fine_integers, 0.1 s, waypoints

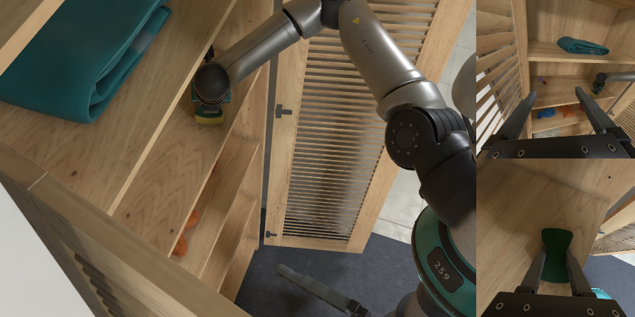R 235 -594 22, -14 -50 -86, -93 37 -6, 36. L 385 -13 350, 44 -85 -29, -83 -50 22, 80. Camera 498 167 969, -23 -52 -83, -91 41 -1
23453,-59376,2232,14900,-22379,4864,3596,38524,-1348,35027,18743,-8623,12025,8000

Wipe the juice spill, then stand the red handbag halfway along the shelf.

23479,-59352,2219,14903,-22359,4836,8000,38505,-1354,35026,18744,-8628,12028,8000
